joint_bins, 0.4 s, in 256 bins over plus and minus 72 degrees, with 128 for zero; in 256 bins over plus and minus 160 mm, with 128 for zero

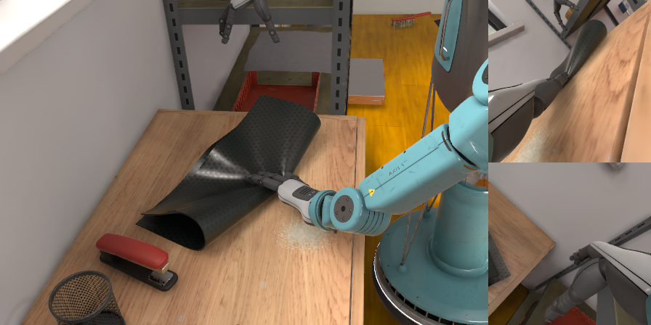R joints 87 5 -80 83 42 -88 75, 566 42 961, 0 0 -100, 100 0 0, 96, tips 15 -12 123, 21 106 124, 4 106 125. L joints 53 78 -95 85 28 29 37, 438 413 758, 31 -23 -92, -73 56 -39, 30, tips 55 -103 74, 27 -144 97, 4 -153 102. Torso joints 281. Camera 333 1090 1411, 20 -78 -60, -98 -20 -8

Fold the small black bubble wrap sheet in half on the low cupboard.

128 128 128 128 128 128 128 255 128 128 128 128 128 128 128 128 128 124 124 129 122 132 133 124 78 128 127 128 128 128 128 129 128 128 128
